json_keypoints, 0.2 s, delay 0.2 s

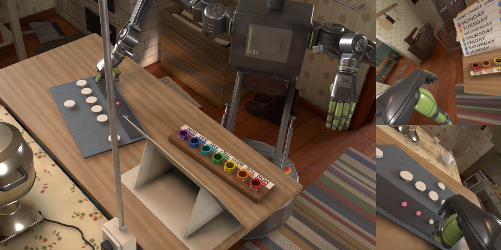R 229 -610 42, 2 -3 -100, 68 -73 3, 7, tips 17 31 107, 18 63 108, 6 44 74, -10 40 66, -21 39 59. L 436 246 285, 0 0 -100, -100 0 0, 96, tips 15 12 123, 21 -106 124, 4 -106 125, -13 -107 122, -28 -104 102. Base. Camera 1689 77 1262, -72 -17 -67, -26 96 4
{"right": {"points": [226.5, -606.7, 161.6, 219.5, -600.4, 41.2, 237.9, -620.1, 42.1], "thumb": [17.4, 31.1, 106.6], "index": [17.7, 62.7, 108.2], "middle": [6.1, 43.5, 73.9], "ring": [-9.7, 40.4, 66.1], "little": [-21.1, 39.0, 59.4]}, "left": {"points": [436.5, 245.7, 404.8, 378.5, 245.9, 284.9, 494.5, 246.0, 284.8], "thumb": [15.1, 12.0, 123.1], "index": [21.1, -105.7, 124.2], "middle": [4.0, -106.2, 125.3], "ring": [-12.5, -106.9, 121.5], "little": [-28.1, -104.4, 102.2]}, "base": [0.0, 0.0, 0.000]}

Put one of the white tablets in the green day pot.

{"right": {"points": [227.1, -607.2, 153.2, 220.0, -600.8, 32.8, 238.6, -620.7, 33.7], "thumb": [17.5, 31.2, 106.6], "index": [18.1, 61.8, 108.1], "middle": [6.1, 43.7, 74.3], "ring": [-9.8, 40.6, 66.1], "little": [-20.9, 38.9, 59.3]}, "left": {"points": [436.7, 245.7, 404.8, 378.6, 245.8, 284.8, 494.6, 245.8, 284.7]}}
